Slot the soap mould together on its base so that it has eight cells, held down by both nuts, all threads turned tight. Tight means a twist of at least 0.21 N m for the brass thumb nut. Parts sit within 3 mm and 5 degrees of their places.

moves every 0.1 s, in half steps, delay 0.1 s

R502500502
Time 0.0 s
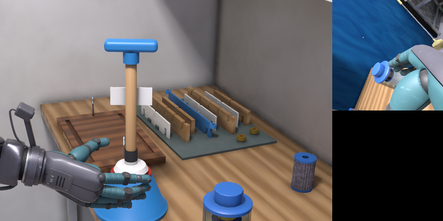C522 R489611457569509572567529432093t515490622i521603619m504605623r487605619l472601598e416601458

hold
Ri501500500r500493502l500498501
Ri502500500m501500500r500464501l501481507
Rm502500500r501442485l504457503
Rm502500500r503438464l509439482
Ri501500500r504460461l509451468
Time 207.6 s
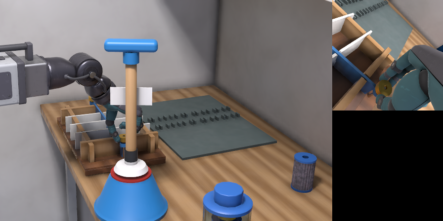C522 R479653575498600501591501541019t514530622i524564623m506564623r492531575l483531566e437601545

R502498500500616498500t504520493m499489496r500499496l501499496
R504498501498616498500r500499496l501499496
R504498501498616498500m500490496r500499496l500500497
R504498501498616498500
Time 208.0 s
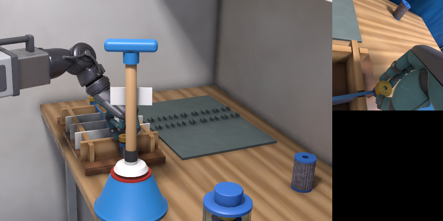C522 R479653576500600502592501461019t514529622i524563623m506563623r492530571l484530561e432602563

R504498499498616500500t504520493i499490498m500491497r500500497l500500499
R504496501498588500500t502510497i499495499m500496498r500500499
Rt501500500i499500500m499500500r500500501l500500501
R504498499500482500500t501499500i500501500
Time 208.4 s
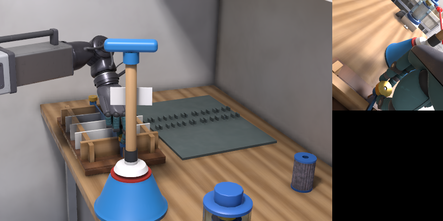C522 R479653576502600501547500411020t512528622i524564623m506564623r492529569l483530559e444602581

R504498499500430502500i500501500m500500499
R502498498498416500500t501500500i500501500m500501500
R502500498498436500500t500499500i500502500m501502500
R502500498500454500500t500496500i500506500m500506500r500500501l500500501
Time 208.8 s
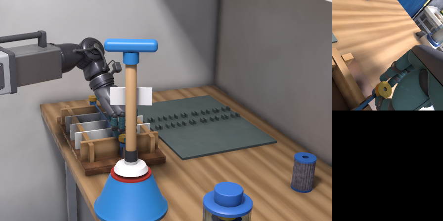C522 R480653576501600501579499439024t514527623i523565623m506565623r492529570l483530560e437602574

R502500498502460500500t501496499m501506500r500501503l500500502
R500500498502460500500m500504500r499502505l499501508
R502500498500462500500t501500500r499502506
R502500498500462500500r500501503l500501504
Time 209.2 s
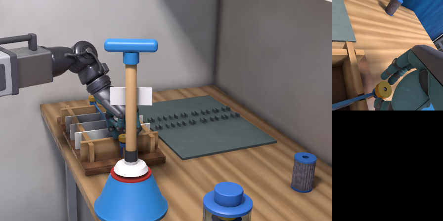C522 R480653576500600501595500468033t515523622i524571623m506571623r491531575l482531566e433601564

R502500498500462500500t500502500r500500502l500501502
R500500498502462500500r500500501l500501502
R502500498502462500500t500501500
R502500498500462500500r500500501l500501502
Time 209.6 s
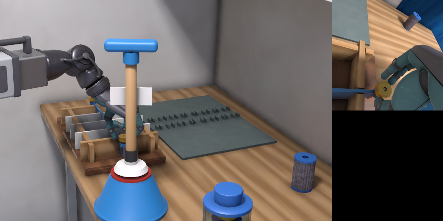C522 R480653576500600501600500491031t515524622i524571623m506571623r491531577l482532568e432601559

R502502498500460500500l500501502
R500502498500442500500
R500502500502416502500
R500500498500396502500t500504500i500495500m500496500l500500501
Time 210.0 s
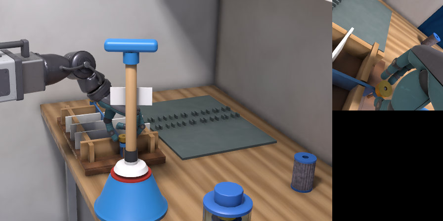C522 R479653576500600501596500528031t515525622i524571623m506571623r491531578l482533570e433602551

R502500498502386500500t500506500i500493500m500495500
R504498499502406500500i500493500m500495500
R504498499502452500500t500505500i500493499m500495500
R502500498502486500500t500500499i500498500m500495500
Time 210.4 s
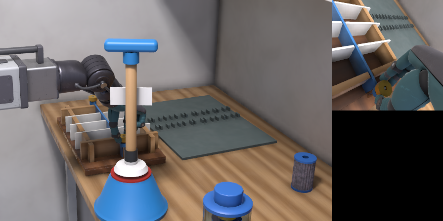C522 R480653576500600501556500583022t515528623i524565623m506565623r491531578l482532570e445601539

Rm500497500
Rt500509497i499495499m500496498r500500498
Rt501517495i499491498m500493497r500499496l501499496
R500500498500522502500l502499496
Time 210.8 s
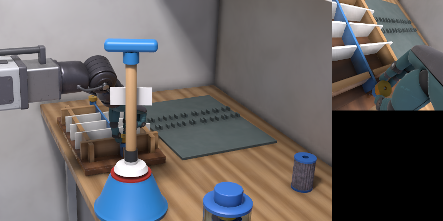C522 R480653576500600501555499584021t515528622i524564623m506564623r491531578l482532570e445602539

R500500498500558502500m500493497r500499496
R502500498500586500500i498492498r500499496l502500496
R502500500500596500500t503516495i498491498m500492497r500499496l501499496
R502500500500598498500t503518494i497490498m500491496r500499496l501499496
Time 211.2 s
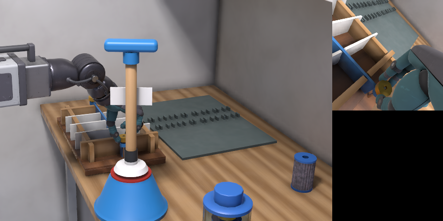C522 R480653576499600501585500553019t514530622i525563623m506564623r492530574l483531564e438602543

R502498500500598498500t504520493i498489497m500490496r500499496l500499496
R502498498500598498500r500499496
R504498499500600500500i498489497r500499496l500500497
R504498499498600500500r500499496
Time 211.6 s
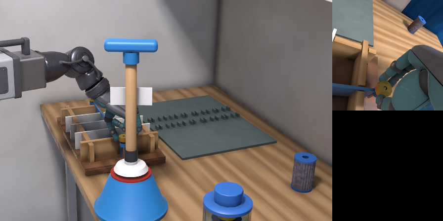C522 R479653576500600503597501477019t514529622i525563623m507564623r492528569l483530559e432602561

R504498501498598500500
R504498501498598500500t505521492r500500496l500501499
R504498499500600500500
R504498499498578500500t503511497i499495499m500495498r500500499
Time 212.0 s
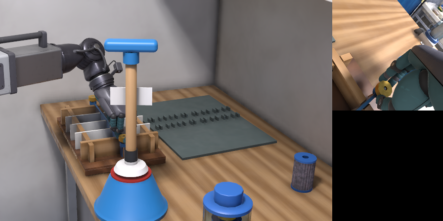C522 R479653576501600502567500425019t514529622i525563623m507564623r492528566l483531557e437602574

Rt501500500i501500500m500499500r500500502l500499501
R504498499500484502500t500499500i500501500m500501500r500500502l500499501
R504498499500434502500
R502500498498418500500t501500500i499502500m500501500
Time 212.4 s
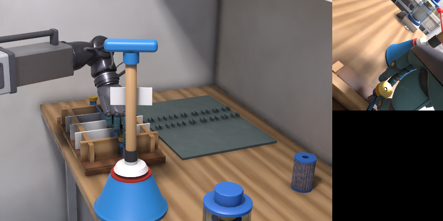C522 R480653576501600501556500417022t513527622i525563623m507565623r492528567l483530558e443602580

R500500498498434500500t500500499i500502500m500501500
R500500498500452500500t499496499i500505500m500505500l500500501
R502500498500460500500t500497499i500505500r500501504l501500504
R502500498500462500500r500501506l500501508
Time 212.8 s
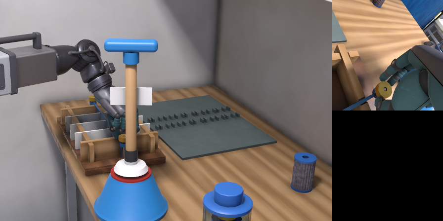C522 R480653576501600501587499450028t514524622i525567623m507568623r492528567l483530558e435602570

R502500498502462500500t501500500i499503500
R502500498502446500500t501501500
R500502498500416502500r500501503l500501502
R500502498500394502500l500501502
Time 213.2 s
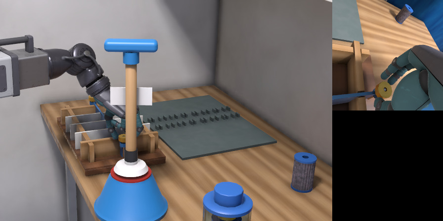C522 R480653576500600501599500483032t515524622i524570623m507570623r492529574l483531565e432602562

R500500498502386500500r499501503l500501502
R502500498502386500500t500503500i500498500m500496500r499502503l500501505
R502500498502386500500t500504500i500496500m500495500
R504498499502408500500t500504500m500495500r500501501
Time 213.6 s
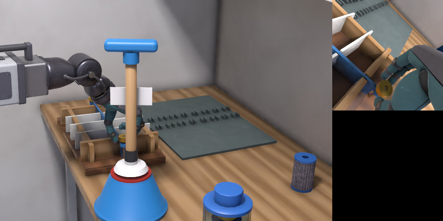C522 R479653576499600500574501567027t515526622i524569623m507567623r491531578l482532569e440602542

R504498501504452501500t500504500i500496500m500495500
Rt500499500i500496500m500495500
Ri500496500m500495500
R500500498i500496500m500500499
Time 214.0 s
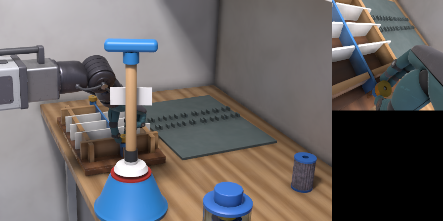C522 R480653576499600501558499581023t515526622i524565623m507563623r491532579l482532570e444602539

Ri500495499m500500499
R500500498500506500500t501507498i500497499m500494498r500499498l500500499
R500502498498544500500t501515496i499494498m499490497r500499496l501499497
R500502498498588502500t502520494i498491498m499487496l501499496
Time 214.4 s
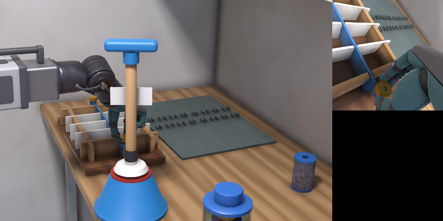C522 R480653576499600501562500578022t515527621i524563623m507563623r491531578l482532569e444602539

R500500498500612500500i498490498r500499496l502499496
R502498500500616498500m499488495r500499496l501499496
R502500500500616498500r500499496l501499496
R502500500500616498500r500499496l501499496
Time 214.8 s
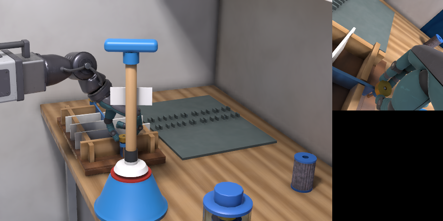C522 R480653576499600502600501503019t515528621i524563623m505562623r492530573l483530563e432602555

R502498500500616498500r500499496l501500496
R502498500498618498500r500499496
R504498501498618500500r500499496l500500498
R504498501498608500500t502514496i499493498m500492497l500500499
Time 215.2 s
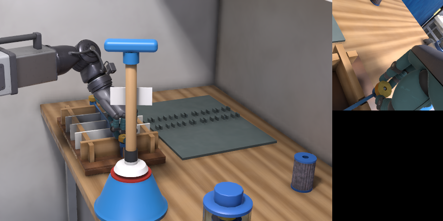C522 R479653575501600502570500429019t514528622i524563623m505562623r492529569l484530559e438602575

R504498501498568500500t501505499i500498500m500497499r500500501l500500501
R502498500498518500500t501500500i500501500m500501500
R502500498500460502500t501500500i500501500
R502500498500422502500t501499500i500501500
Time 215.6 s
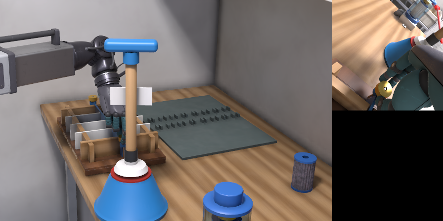C522 R479653576502600501551500414022t514527622i524564623m505564624r492529570l484530560e443602581

R502498498500424500500i500501500m500500499
R502498498500444498500t500497500i500504500m500503500
R502500498500458498500t500496500i500506500m500507500r500501502l500500502
R500500498500462500500i500505500m501508500r500502504
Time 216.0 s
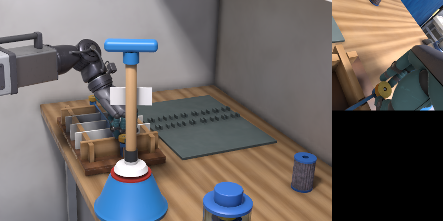C522 R480653576501600501587499450028t514524622i524568624m505567623r492529571l484530560e434602569

R500500500500462500500t501499500m501505500r500502505l499501507
R502500498502458500500t501501500m501501499r500501505l499501507
R502502498502432502500m500499500l499502507
R502502498500404502500m500499500l500501503
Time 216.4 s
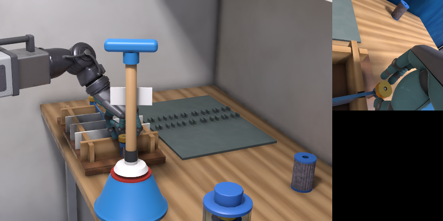C522 R480653576500600501597500475033t515523622i524571623m506571623r492531576l483531567e432602564

R500500498500388500500t500501500r500501501l500501502
R501500496502386500500t500502500i500495500m500498500l500501502
R503500496502384500500t500505500i500492500m500495500
R504500499502392500500t500505500i500491499m500494500
